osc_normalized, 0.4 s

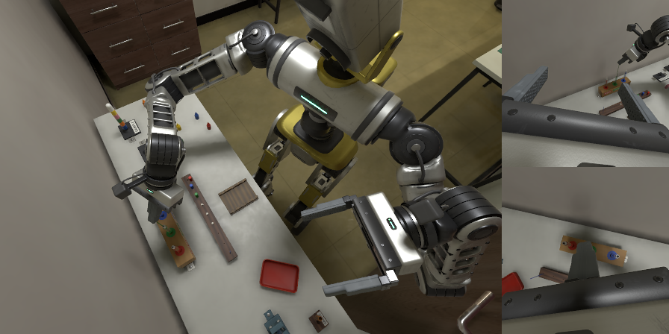R 540 -131 1029, 54 10 -84, 18 -98 0, 0. L 383 189 1244, 77 -56 -31, -64 -71 -30, 110. Base. Camera 499 133 1634, -34 -27 -90, -67 74 3

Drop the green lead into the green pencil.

[0.000, -0.006, -0.056, -0.001, 0.004, -0.001, 1.00, 0.000, 0.000, 0.000, 0.000, 0.000, 0.000, -1.00, 0.000, 0.000, 0.000]
